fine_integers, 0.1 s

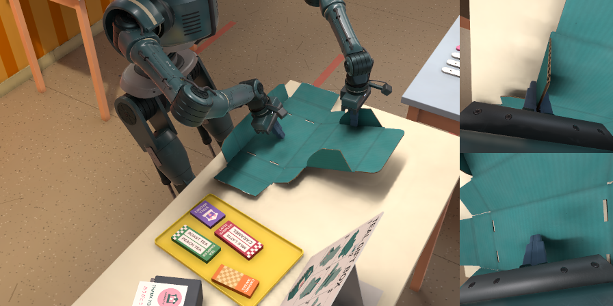R 397 -6 18, 32 32 -89, 11 -95 -30, 0. L 590 109 72, 6 5 -100, 1 -100 -5, 3. Base. Camera 1030 -1201 1179, -42 61 -68, 84 55 -3
39678,-601,1755,-27786,-776,-4907,0,58967,10882,7197,-30871,-143,-868,306,0,0,0

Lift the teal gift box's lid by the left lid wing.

39980,-604,979,-27804,-757,-4942,0,58332,10580,6798,-30863,137,-495,0,-9,1,0
